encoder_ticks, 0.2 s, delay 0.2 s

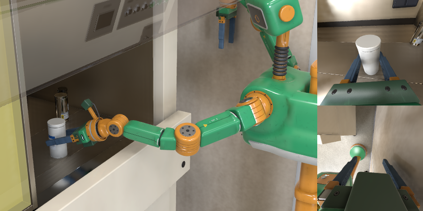R joints 155 -1 147 43 16 115 157, 346 -251 1189, 0 0 -100, 0 -100 0, 80. L joints 64 63 -50 58 -107 28 -1, 588 458 1024, 92 14 -35, 16 -99 2, 48. Torso joints 766. Camera -420 1545 1734, 47 -79 -38, -86 -51 0
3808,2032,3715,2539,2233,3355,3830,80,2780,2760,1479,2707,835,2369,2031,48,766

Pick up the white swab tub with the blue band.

3810,2032,3715,2542,2233,3354,3829,80,2767,2817,1489,2793,873,2394,2025,39,766
